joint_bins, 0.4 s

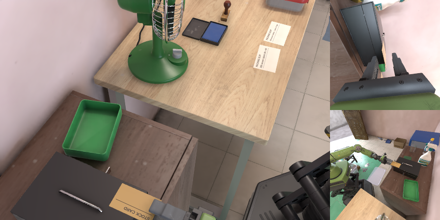R joints -32 89 -23 65 64 -2 156, 634 -38 83, 71 -71 0, 0 0 100, 41. Torso joints 175. Camera 716 239 806, -21 -58 -79, -94 34 0

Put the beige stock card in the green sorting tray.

135 132 123 115 121 129 121 110 128
